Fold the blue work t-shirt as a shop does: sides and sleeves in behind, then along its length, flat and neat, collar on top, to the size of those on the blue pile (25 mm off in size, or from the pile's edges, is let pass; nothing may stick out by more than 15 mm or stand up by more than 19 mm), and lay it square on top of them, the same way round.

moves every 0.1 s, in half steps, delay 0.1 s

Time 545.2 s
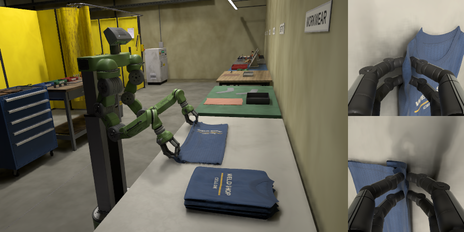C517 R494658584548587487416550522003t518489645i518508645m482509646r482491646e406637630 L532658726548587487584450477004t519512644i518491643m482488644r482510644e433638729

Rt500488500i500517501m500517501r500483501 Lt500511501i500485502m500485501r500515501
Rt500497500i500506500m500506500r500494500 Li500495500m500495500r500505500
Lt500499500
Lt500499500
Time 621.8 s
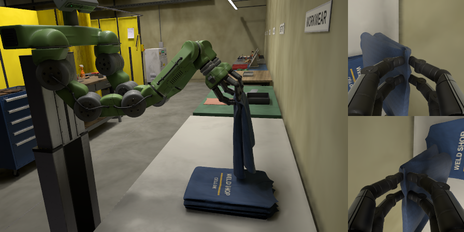C517 R558564499564575482428566520002t519490647i518508647m482509646r482490647e456563502 L571563543564575482572434479003t519510647i518490646m482491646r482510647e478570569

B500503500
B500508500
B500514500
B500520500
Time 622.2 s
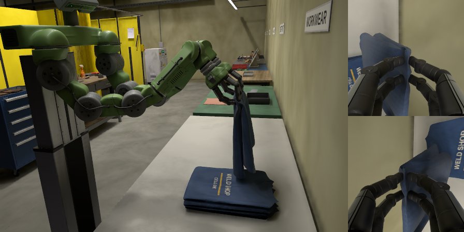C517 R559563500564575482428566520002t519490647i518508647m482509646r482490647e457563503 L572563544564575483572434479003t519510647i518490646m482491646r482510647e478570571

B500526500
B501531501
B501536501
B501542500
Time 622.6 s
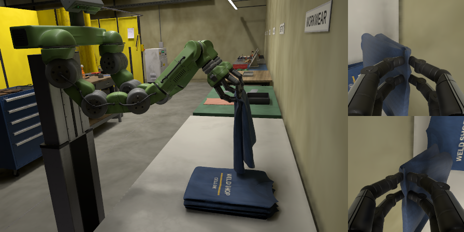C517 R562563512564575482428567520002t519490647i518508647m482509646r482490647e460563513 L575563556564575483572434479003t519510647i518490646m482491646r482510647e481570581

L498498502500502500500 B500547500
L497498503 B500550500
B501554501
B501557501
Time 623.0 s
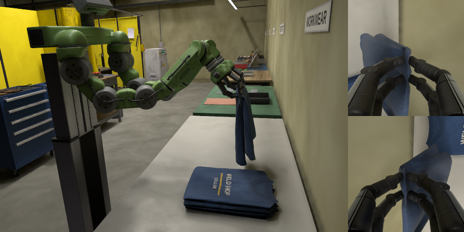C517 R568564531564575482428566520002t519490647i518508647m482509646r482490647e465563531 L581563575564575482572434479003t519510647i518490646m482491646r482510647e486570599

B501560501
B501562500
B501565500
B501565501
